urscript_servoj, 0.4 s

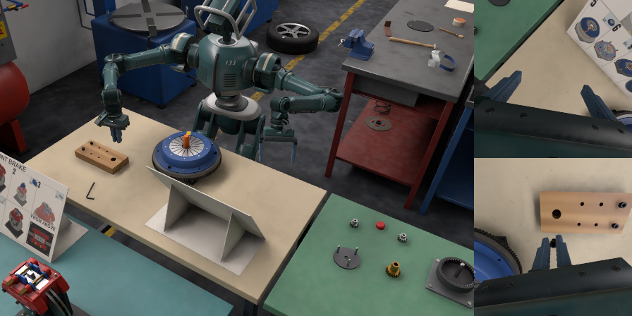R joints 87 44 -84 80 -93 94 29, 543 -267 127, 1 0 -100, 12 -99 0, 12. L joints 89 76 -73 109 -106 91 54, 477 415 218, 39 17 -91, 40 -92 0, 110. Torso joints 398. Base. Camera 1747 732 1277, -72 -27 -63, -39 92 5
servoj([1.5250, 0.7599, -1.4598, 1.3950, -1.6199, 1.6344, 0.5135]) # right
rq_move(227) # right
servoj([1.5485, 1.3207, -1.2709, 1.9015, -1.8445, 1.5888, 0.9469]) # left
rq_move(0) # left
set_torso([0.398])
set_base([0.000, 0.000, 0.0000])

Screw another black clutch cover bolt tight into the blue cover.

servoj([1.5134, 0.6900, -1.4478, 1.5330, -1.6152, 1.6440, 1.0333]) # right
rq_move(255) # right
set_base([0.000, 0.000, 0.0001])
